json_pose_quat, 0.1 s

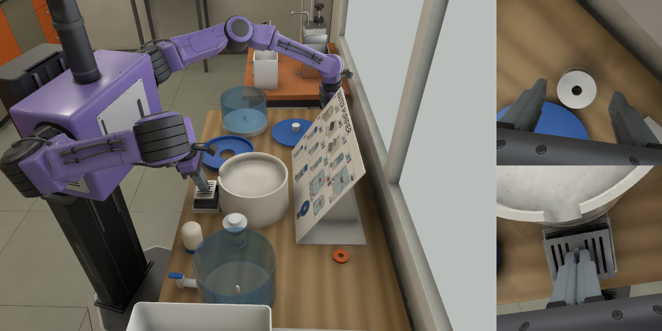R 263 92 69, 26 6 -96, 25 -97 0, 5. L 587 580 72, 11 11 -99, 70 -72 0, 78. Base. Camera 694 -674 850, -27 73 -63, 95 31 -5
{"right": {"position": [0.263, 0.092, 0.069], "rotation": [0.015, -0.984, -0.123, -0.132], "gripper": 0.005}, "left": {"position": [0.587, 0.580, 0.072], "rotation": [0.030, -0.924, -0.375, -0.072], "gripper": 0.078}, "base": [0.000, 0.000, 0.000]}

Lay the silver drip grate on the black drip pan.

{"right": {"position": [0.264, 0.093, 0.058], "gripper": 0.000}, "left": {"position": [0.587, 0.579, 0.072]}}
